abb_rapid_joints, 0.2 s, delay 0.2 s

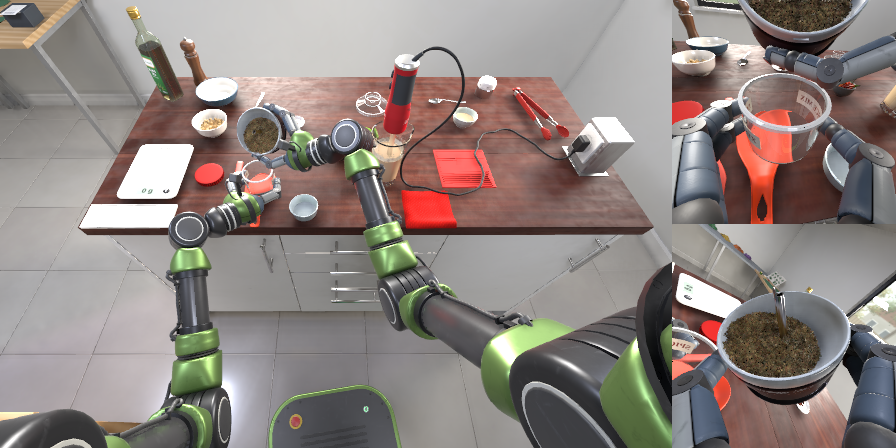R joints -11 28 88 53 -84 -5, 726 74 196, 69 73 -1, 50 -46 74, 98, tips 0 -57 145, 12 59 146, -12 58 146. L joints 2 4 109 66 -70 41, 658 102 103, 91 -30 -29, -31 -95 0, 68, tips 0 42 145, 12 -43 146, -12 -43 147. Torso joints 633. Base. Head -9 56. Camera 105 -10 696, 55 -8 -83, -15 -99 0
T_ROB_R: MoveAbsJ [-10.7,28.2,88.5,53.3,-83.9,-4.6], vmax, fine, tool0;
T_ROB_R: g_MoveTo 98.4;
T_ROB_R: Set_thumb [0.0,-57.2,145.1];
T_ROB_R: Set_index [11.5,58.7,146.2];
T_ROB_R: Set_middle [-11.5,57.8,146.4];
T_ROB_L: MoveAbsJ [2.1,3.8,108.5,66.1,-69.5,40.7], vmax, fine, tool0;
T_ROB_L: g_MoveTo 67.9;
T_ROB_L: Set_thumb [0.0,41.8,144.7];
T_ROB_L: Set_index [11.5,-43.1,146.3];
T_ROB_L: Set_middle [-11.5,-43.4,146.6];
Set_torso [632.9];
Set_base [0.0,0.0,0.0];
Set_head [-8.5,56.1];

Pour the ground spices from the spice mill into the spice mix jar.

T_ROB_R: MoveAbsJ [-11.3,27.0,90.3,50.4,-81.5,-9.7], vmax, fine, tool0;
T_ROB_R: g_MoveTo 83.3;
T_ROB_R: Set_thumb [0.0,-26.7,145.0];
T_ROB_R: Set_index [11.5,35.7,146.3];
T_ROB_R: Set_middle [-11.5,35.8,146.4];
T_ROB_L: MoveAbsJ [2.1,3.8,108.6,66.1,-69.5,40.7], vmax, fine, tool0;
T_ROB_L: g_MoveTo 53.0;
T_ROB_L: Set_thumb [0.0,14.6,138.9];
T_ROB_L: Set_index [11.5,-19.2,143.2];
T_ROB_L: Set_middle [-11.5,-20.5,143.6];
Set_base [0.2,-0.1,0.0];
